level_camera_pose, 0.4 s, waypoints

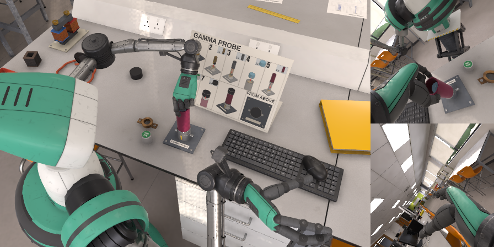R 232 581 262, 98 -17 2, 0 -10 -99, 96, tips 15 -12 123, 21 106 124, 4 106 125, -13 107 122, -28 104 102. L -42 847 757, 2 100 0, 32 -1 95, 28, tips 14 -18 124, 15 -77 125, 6 -45 63, -10 -43 56, -22 -42 51. Base. Camera 1019, -3 78 63, 100 4 0
R558645315598483502500490401096t500500500i500500500m500500500r500500500l500500500 L490712439502600500532499595028t500500500i500500500m500500500r500500500l500500500 B500500500

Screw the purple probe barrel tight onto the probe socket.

R558645316 L490711439501600500529500596029t500501500i500499500
